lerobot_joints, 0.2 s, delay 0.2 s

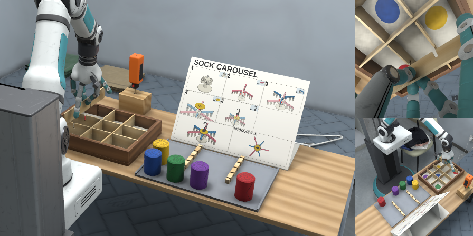R joints -17 30 97 8 47 -72, 614 199 459, 8 13 -99, 10 99 13, 2, tips 0 -9 147, 91 -30 145, 6 7 147, -6 7 147, -100 -32 140. Torso joints 600. Camera -841 -644 1257, 84 29 -46, 35 -93 6
{"j1.pos": -17.2, "j2.pos": 30.4, "j3.pos": 96.7, "j4.pos": 7.8, "j5.pos": 46.6, "j6.pos": -71.8, "grip.pos": 1, "thumb_x.pos": 0.0, "thumb_y.pos": -9.4, "thumb_z.pos": 146.8, "index_x.pos": 91.2, "index_y.pos": -30.0, "index_z.pos": 144.6, "middle_x.pos": 5.9, "middle_y.pos": 6.6, "middle_z.pos": 146.8, "ring_x.pos": -6.5, "ring_y.pos": 6.5, "ring_z.pos": 147.1, "little_x.pos": -99.6, "little_y.pos": -32.4, "little_z.pos": 140.2, "t1.pos": 600.4}

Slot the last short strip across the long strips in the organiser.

{"j1.pos": -20.1, "j2.pos": 33.0, "j3.pos": 94.5, "j4.pos": 4.8, "j5.pos": 47.1, "j6.pos": -70.8, "grip.pos": 0, "thumb_x.pos": 0.0, "thumb_y.pos": -3.1, "thumb_z.pos": 143.2, "index_x.pos": 90.9, "index_y.pos": -30.0, "index_z.pos": 144.8, "middle_x.pos": 1.0, "middle_y.pos": 1.4, "middle_z.pos": 143.2, "ring_x.pos": -1.3, "ring_y.pos": 1.8, "ring_z.pos": 143.4, "little_x.pos": -100.6, "little_y.pos": -32.4, "little_z.pos": 139.6, "t1.pos": 600.4}
